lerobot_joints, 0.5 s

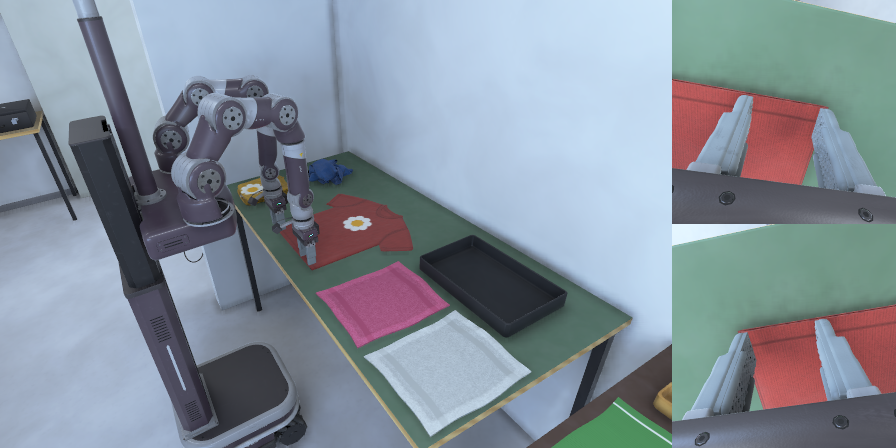R joints -14 37 53 90 -1 1 14, 344 -120 814, -1 0 -100, -1 100 0, 50. L joints -11 45 38 102 -1 -6 13, 342 134 815, 1 0 -100, -1 100 0, 50. Torso joints 792. Base. Camera -68 -1203 1629, 37 77 -52, 88 -48 -7
{"right_j1.pos": -13.8, "right_j2.pos": 37.2, "right_j3.pos": 52.6, "right_j4.pos": 89.6, "right_j5.pos": -0.6, "right_j6.pos": 1.2, "right_j7.pos": 13.9, "right_grip.pos": 53, "left_j1.pos": -10.9, "left_j2.pos": 45.5, "left_j3.pos": 37.7, "left_j4.pos": 102.4, "left_j5.pos": -1.1, "left_j6.pos": -6.2, "left_j7.pos": 12.5, "left_grip.pos": 53, "t1.pos": 792.4, "forward.pos": 0.0, "left.pos": 0.0, "turn_left.pos": 0.0}

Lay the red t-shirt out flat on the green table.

{"right_j1.pos": -13.6, "right_j2.pos": 38.9, "right_j3.pos": 52.9, "right_j4.pos": 88.2, "right_j5.pos": -0.9, "right_j6.pos": 0.5, "right_j7.pos": 14.0, "right_grip.pos": 53, "left_j1.pos": -11.1, "left_j2.pos": 47.1, "left_j3.pos": 38.0, "left_j4.pos": 101.1, "left_j5.pos": -1.1, "left_j6.pos": -7.1, "left_j7.pos": 12.7, "left_grip.pos": 53, "t1.pos": 792.4, "forward.pos": -0.1, "left.pos": 0.0, "turn_left.pos": 0.0}
